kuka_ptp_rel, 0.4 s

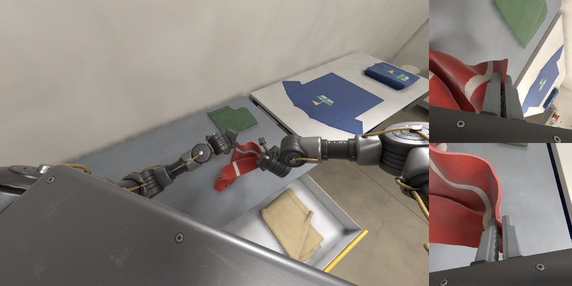R joints 80 13 -121 101 -43 -54 109, 562 -69 994, 64 12 -75, 67 -56 48, 7. L joints 20 13 -40 99 0 -65 122, 599 93 990, 70 -16 -69, 68 -15 72, 3. Torso joints 940. Base. Head 20 54. Camera 119 25 1626, 55 20 -81, 34 -94 0

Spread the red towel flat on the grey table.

R: PTP_REL {A1 2.60, A2 -2.41, A3 -3.02, A4 -1.76, A5 -3.96, A6 1.31, A7 -6.84}
R: GRIP(7.8)
L: PTP_REL {A1 2.41, A2 1.11, A3 -7.04, A4 0.89, A5 10.70, A6 -4.03, A7 0.06}
L: GRIP(1.1)
